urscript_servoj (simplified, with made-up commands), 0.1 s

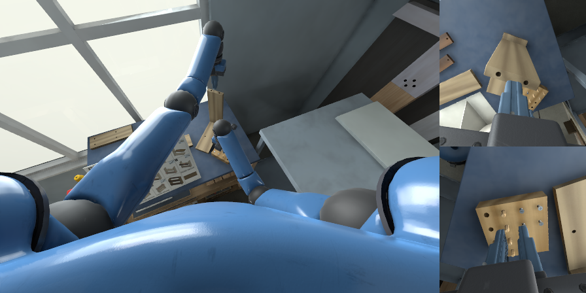R joints -27 11 102 -3 -110 -121, 461 -33 950, 6 -3 -100, 55 84 1, 18. L joints -19 69 38 0 -107 3, 710 -4 1174, 0 0 -100, -28 -96 0, 0. Torso joints 770. Base. Head -2 62. Camera 95 -3 1677, 47 -2 -88, -4 -100 0
right: servoj([-0.4775, 0.1927, 1.7737, -0.0608, -1.9235, -2.1038])
right: rq_move(207)
left: servoj([-0.3349, 1.2100, 0.6580, 0.0008, -1.8682, 0.0536])
left: rq_move(255)
set_torso([0.770])
set_base([0.000, 0.000, 0.0000])
set_head([-0.0398, 1.0822])

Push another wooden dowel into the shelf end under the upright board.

right: servoj([-0.4589, 0.1709, 1.7837, -0.0047, -1.9534, -2.0845])
left: servoj([-0.3346, 1.2102, 0.6564, 0.0008, -1.8669, 0.0534])
set_base([0.000, 0.000, -0.0001])
